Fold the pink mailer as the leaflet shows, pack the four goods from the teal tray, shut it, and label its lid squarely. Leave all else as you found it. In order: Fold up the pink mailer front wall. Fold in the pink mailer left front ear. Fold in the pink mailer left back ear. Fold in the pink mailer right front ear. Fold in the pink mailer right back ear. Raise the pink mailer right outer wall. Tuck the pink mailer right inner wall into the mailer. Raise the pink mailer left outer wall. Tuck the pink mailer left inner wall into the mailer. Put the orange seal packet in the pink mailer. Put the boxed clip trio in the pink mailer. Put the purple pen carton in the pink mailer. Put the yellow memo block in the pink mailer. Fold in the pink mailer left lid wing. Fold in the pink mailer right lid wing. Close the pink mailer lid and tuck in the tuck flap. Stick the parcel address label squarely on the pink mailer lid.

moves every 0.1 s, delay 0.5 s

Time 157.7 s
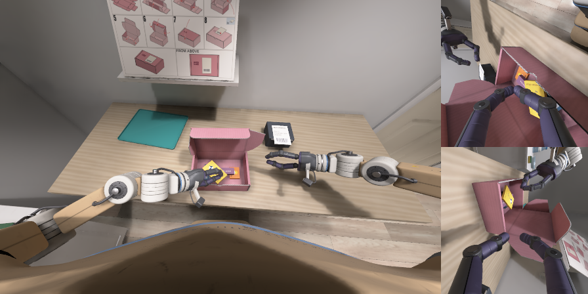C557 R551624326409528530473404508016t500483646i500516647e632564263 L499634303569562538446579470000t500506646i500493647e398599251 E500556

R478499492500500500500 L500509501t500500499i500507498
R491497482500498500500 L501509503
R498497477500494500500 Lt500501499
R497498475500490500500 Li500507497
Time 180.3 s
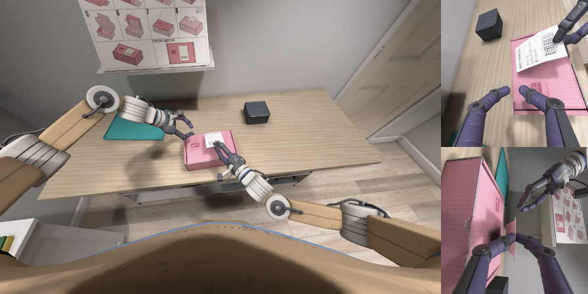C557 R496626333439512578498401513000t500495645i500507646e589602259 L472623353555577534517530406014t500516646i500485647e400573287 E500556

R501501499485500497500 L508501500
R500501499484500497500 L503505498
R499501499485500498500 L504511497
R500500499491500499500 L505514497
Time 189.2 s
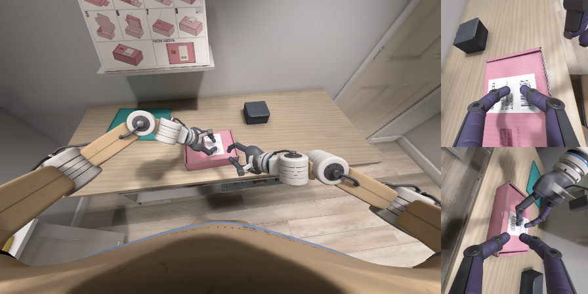C557 R518618319437557552476422557015t500484646i500516647e613588264 L494633339554577534517530406015t500516646i500485647e410583284 E500556

L498508500t500503502
Lt500505503
L497507501t500507504
Lt500509505
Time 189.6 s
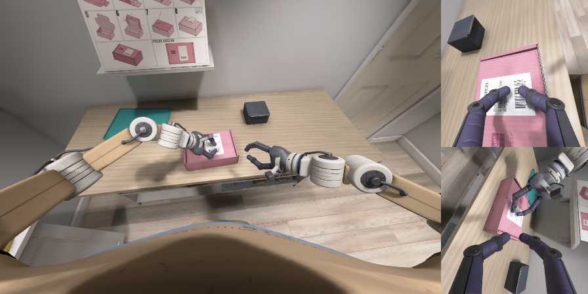C556 R527615318433553552472417548015t500484646i500516647e625580256 L494636339555576534517530406011t500512644i500485647e410585283 E500556

L497506502t500510505
L497499501t500510505
L498492501t500511505
L499484499
L499479498t500506502
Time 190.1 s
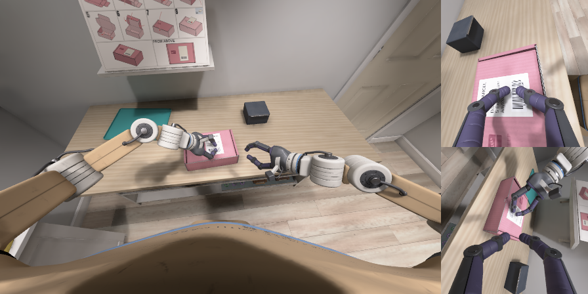C556 R527615319433553552472417548015t500484646i500516647e625581257 L494636339556576534517530406009t500511643i500485647e410585283 E500556

L499484498t500497498
Lt500494497
hold
hold
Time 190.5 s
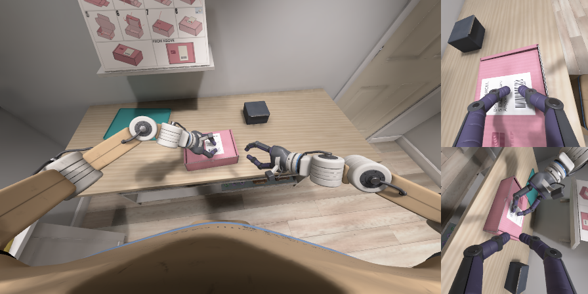C557 R527615318433553552472417548015t500484646i500516647e625581256 L494633339555577534517530406019t500521649i500485647e410584283 E500556

hold
hold
L499498498
L498498498
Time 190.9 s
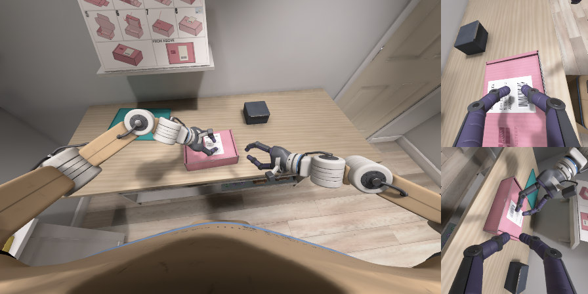C557 R527615318433553552472417548015t500484646i500516647e625581256 L494629339554577534517530406016t500517647i500485647e410583285 E500556

R498499499
hold
hold
R500499498
R507497501500499501500t500487501i500512500 L494491498t500511500i500488500e494494503
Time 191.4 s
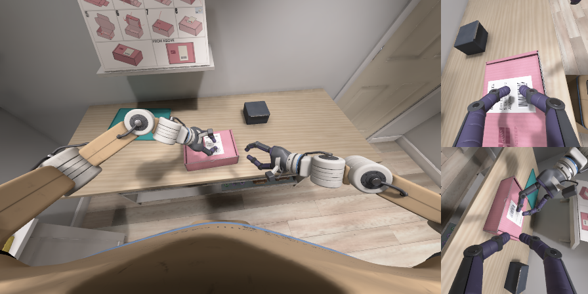C557 R527615318433553552472417548015t500484646i500516647e625581256 L493629338554577534517530406015t500516646i500485647e410583285 E500556

R518494506499498502500t500477501i500522500 L484477496t500523500i500477500e486487505
R527492510499497502500i500521500 L470470493
R530491510499497502500 L456474490500500500500
R529491510499497503500t500496499 L445478489
R529491511499497503500 L441480488t500501500
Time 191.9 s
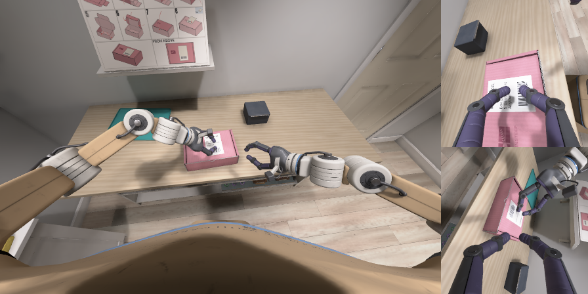C557 R527615318433553552472417548015t500484646i500516647e626580256 L493629338554577534517530406015t500516646i500485647e409582285 E500556

R522493508499497502500 L442482488
R511496503 L441482488
L456485491
L477492495
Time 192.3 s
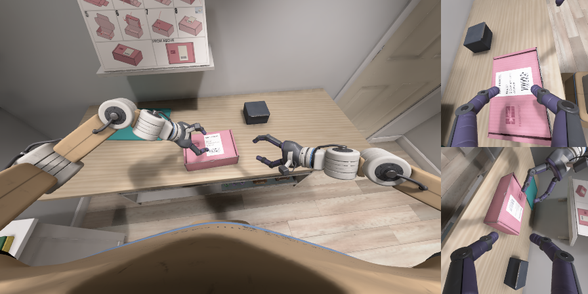C557 R538612322429551548473417548058t500462647i500537647e633570253 L478618335554576535517531406059t500538646i500463647e394576281 E500556

hold
hold
hold
hold
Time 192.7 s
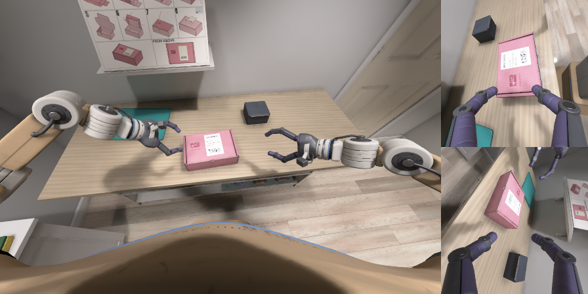C557 R546610325426550545473417548060t500461646i500538647e635566253 L455611331554576535517531406060t500539646i500462647e378568271 E500556

hold
hold
hold
hold
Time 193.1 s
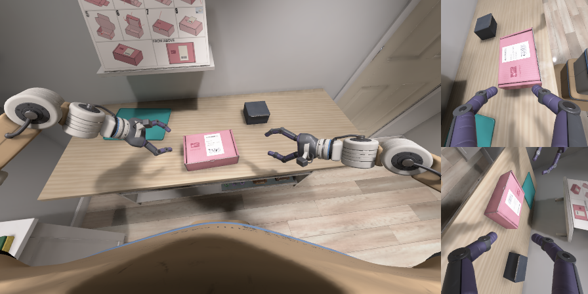C557 R546610326426550545473417548060t500461646i500538647e635566253 L452610330554577534517530406060t500539646i500462647e377568270 E500556

hold
hold
hold
hold
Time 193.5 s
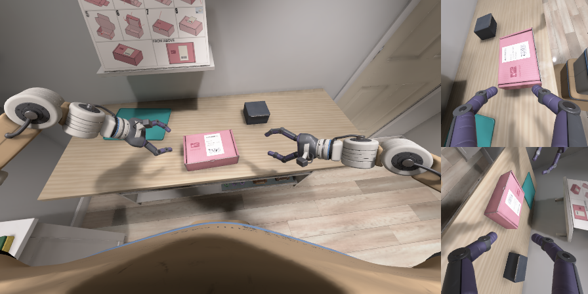C557 R546610325426550545473417548060t500461646i500538647e635566253 L452610330554577534517530406060t500539646i500462647e377568270 E500556

hold
hold
hold
hold
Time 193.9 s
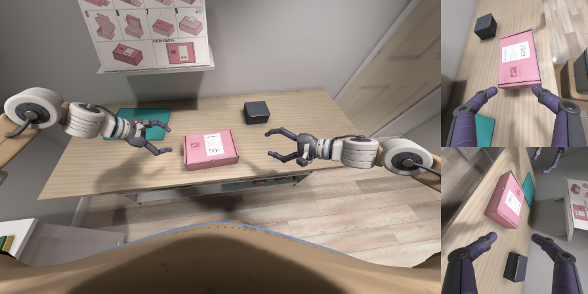C557 R546610325426550545473417548060t500461646i500538647e635566253 L452610330554577534517530406060t500539646i500462647e377568270 E500556

done
